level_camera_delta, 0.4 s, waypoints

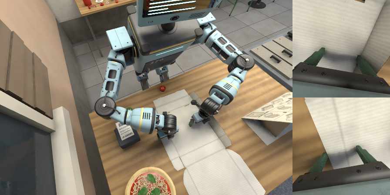R 90 821 222, 3 100 0, 93 -3 36, 91. L 295 821 306, 0 100 -1, 93 0 37, 100. Base. Camera 835, -4 86 52, 100 4 0

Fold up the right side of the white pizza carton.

R512496502500500498499 L500514500500500501500 B500500500
